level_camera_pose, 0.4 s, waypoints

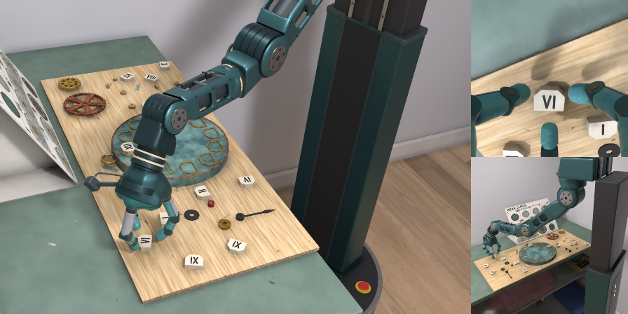R -99 850 877, 0 100 0, 43 0 90, 44, tips 0 -30 153, 26 15 152, -26 15 152. Base. Camera 889, 5 60 80, 100 -9 0
R475712469500600500543500590044t500500500i500500500m500500500 B500500500

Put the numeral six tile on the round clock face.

R475716469500600500543500590034t500505500i496498500m504498500
